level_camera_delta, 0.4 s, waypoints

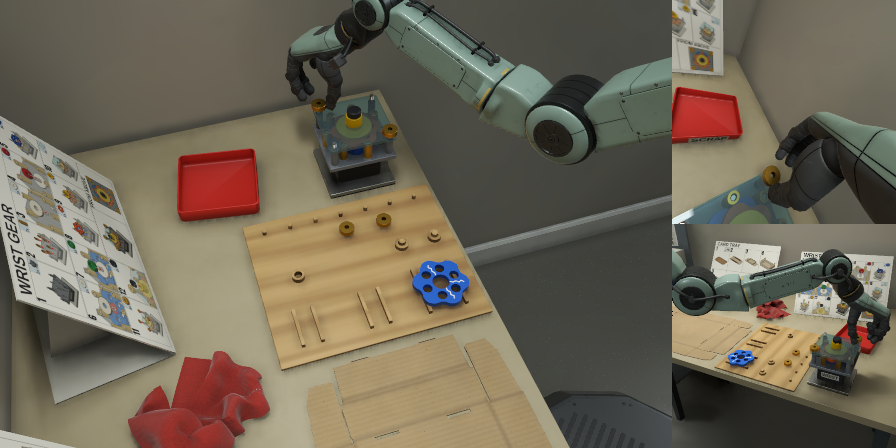R -51 823 988, 0 100 0, -79 0 61, 37, tips 18 26 150, 31 82 150, 8 82 149, -13 49 80. Base. Camera 1786, -1 77 63, 100 2 0

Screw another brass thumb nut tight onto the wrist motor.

R480499484500500500496t507505499i500500500m500500500r500500499 B500500500
